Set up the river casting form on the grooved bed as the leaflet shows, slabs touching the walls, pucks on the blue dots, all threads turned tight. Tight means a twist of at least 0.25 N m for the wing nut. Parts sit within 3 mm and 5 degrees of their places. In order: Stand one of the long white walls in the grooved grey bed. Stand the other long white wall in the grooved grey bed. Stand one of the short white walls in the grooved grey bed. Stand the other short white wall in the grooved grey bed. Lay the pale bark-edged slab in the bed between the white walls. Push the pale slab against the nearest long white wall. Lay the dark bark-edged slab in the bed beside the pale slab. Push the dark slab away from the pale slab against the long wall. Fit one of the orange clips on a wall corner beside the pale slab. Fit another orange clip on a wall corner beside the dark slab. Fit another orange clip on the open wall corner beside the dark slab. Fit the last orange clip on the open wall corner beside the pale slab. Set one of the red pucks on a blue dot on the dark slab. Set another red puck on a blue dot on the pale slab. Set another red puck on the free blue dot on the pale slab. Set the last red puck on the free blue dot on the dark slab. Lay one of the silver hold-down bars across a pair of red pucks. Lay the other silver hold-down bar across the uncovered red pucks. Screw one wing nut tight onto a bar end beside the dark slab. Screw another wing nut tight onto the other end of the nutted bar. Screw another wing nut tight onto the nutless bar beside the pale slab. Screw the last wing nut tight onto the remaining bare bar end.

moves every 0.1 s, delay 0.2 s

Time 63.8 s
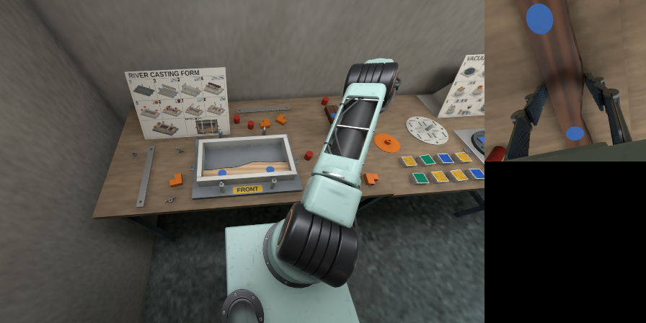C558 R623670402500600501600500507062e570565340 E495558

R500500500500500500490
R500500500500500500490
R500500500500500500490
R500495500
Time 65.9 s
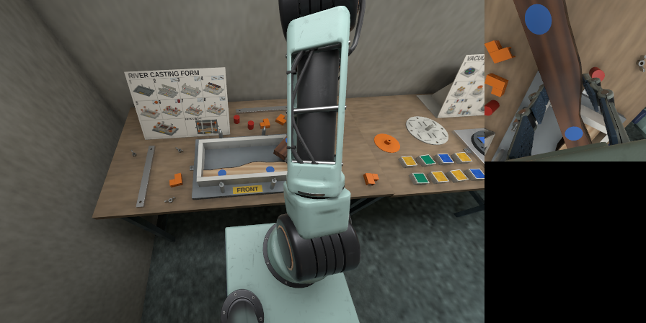C558 R560646382501600502575501434062e522522323 E495558

R443499483500520500500
R441499482500520501500
R442499482500520501500
R443499482499521500500
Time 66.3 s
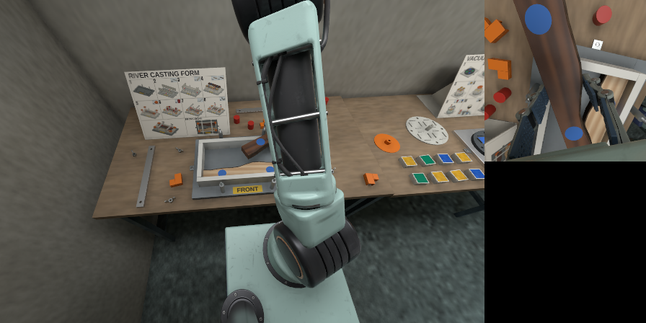C558 R532646373501600501547501412062e504517311 E495558

R445499483499520500500e468501478
R449500485500518501500e472503479
R462506488500513501500e480504487
R482513494500506500500
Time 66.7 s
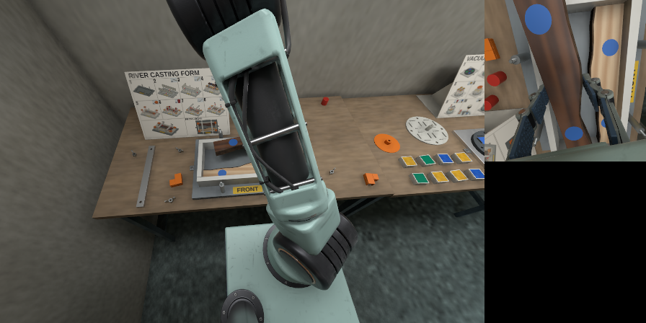C558 R507646366501600500518500402062e490517301 E495558

R494514499500502500500
R500507500
hold
hold
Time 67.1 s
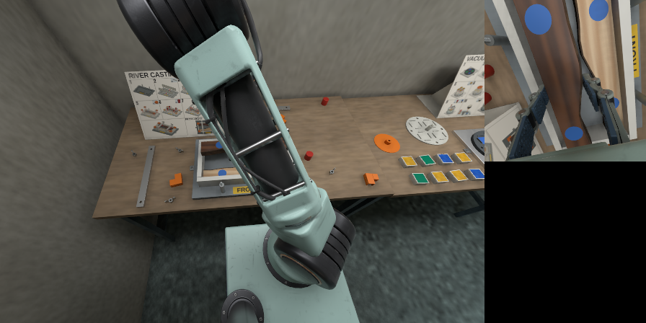C558 R499651363500600500509500400062e487519301 E495558

hold
R500501500501500500500
R500503499502499500500
R500506499
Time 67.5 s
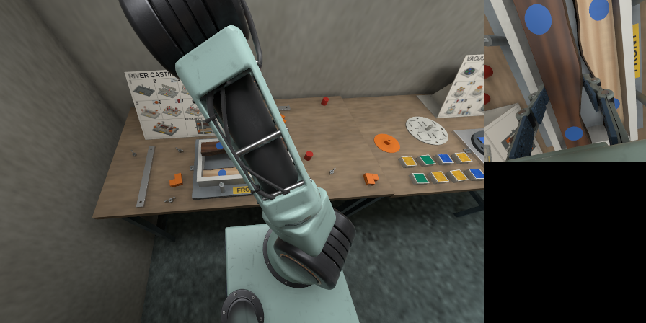C558 R499651363500600500509500400062e487519302 E495558

R500509499
R500515500
R500519500
R501520500
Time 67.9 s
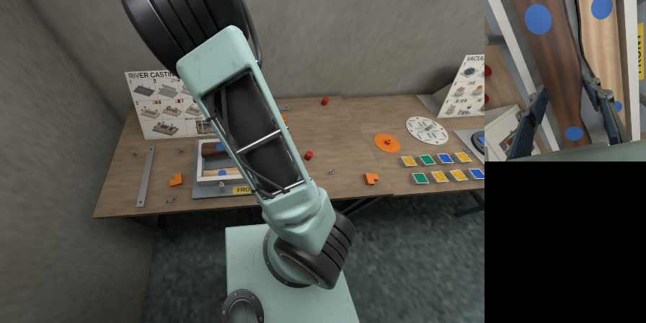C558 R499655363500600502510502401062e486521304 E495558

R501518500
R500514499
R500510499
R500505499
